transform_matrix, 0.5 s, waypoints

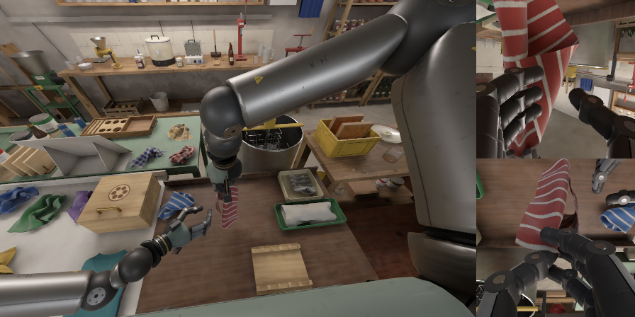R 432 0 348, 21 2 -98, -10 100 0, 0, tips 0 -7 145, 23 -5 144, 0 9 150, -23 -6 144. L 404 92 210, 67 -67 -31, 71 71 -1, 27, tips 0 23 145, 23 -21 147, 0 -21 147, -23 -21 147. Base. Camera 134 -7 778, 68 -8 -73, -11 -99 0
right matrix: -0.973 -0.098 0.209 0.432 -0.097 0.995 0.017 0.000 -0.210 -0.003 -0.978 0.348; gripper: 0.000; thumb: 0.000 -0.007 0.145; index: 0.023 -0.005 0.144; middle: 0.000 0.009 0.150; ring: -0.023 -0.006 0.144
left matrix: -0.229 0.707 0.669 0.404 0.213 0.707 -0.674 0.092 -0.950 -0.011 -0.312 0.210; gripper: 0.027; thumb: 0.000 0.023 0.145; index: 0.023 -0.021 0.147; middle: 0.000 -0.021 0.147; ring: -0.023 -0.021 0.147
base: 0.000 0.000 0.000

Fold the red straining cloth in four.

right matrix: -0.966 -0.033 0.255 0.441 -0.035 0.999 -0.005 0.005 -0.254 -0.013 -0.967 0.349; thumb: 0.000 0.004 0.140; middle: 0.000 -0.005 0.144; ring: -0.023 -0.005 0.144
left matrix: -0.246 0.654 0.715 0.403 0.194 0.756 -0.625 0.095 -0.950 -0.014 -0.313 0.211; middle: 0.000 -0.022 0.147; ring: -0.023 -0.022 0.147
